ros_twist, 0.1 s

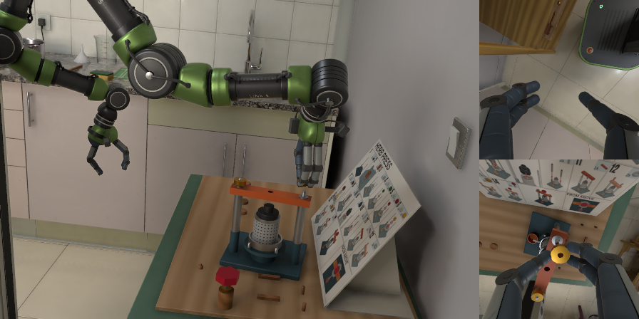R 614 -393 1064, -1 -3 -100, -8 -100 3, 21, tips 0 -19 145, 12 20 147, -12 18 146. L 232 228 843, 24 1 -97, -97 -5 -25, 59, tips 0 39 145, 12 -37 146, -12 -37 146. Base. Camera 155 -1387 1500, 28 89 -35, 96 -26 9

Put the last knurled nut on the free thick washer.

right_twist: {linear: {x: 0.007, y: 0.004, z: -0.006}, angular: {x: -0.03, y: -0.04, z: 0.01}}
right_gripper: {position: 0.006}
right_thumb: {thumb_x: 0.000, thumb_y: 0.000, thumb_z: 0.000}
right_index: {index_x: 0.000, index_y: 0.000, index_z: 0.000}
right_middle: {middle_x: 0.000, middle_y: 0.000, middle_z: 0.000}
left_twist: {linear: {x: 0.000, y: 0.000, z: 0.000}, angular: {x: 0.00, y: 0.00, z: 0.00}}
left_gripper: {position: 0.060}
left_thumb: {thumb_x: 0.000, thumb_y: 0.000, thumb_z: 0.000}
left_index: {index_x: 0.000, index_y: 0.000, index_z: 0.000}
left_middle: {middle_x: 0.000, middle_y: 0.000, middle_z: 0.000}
cmd_vel: {linear: {x: 0.000, y: 0.000}, angular: {z: 0.00}}
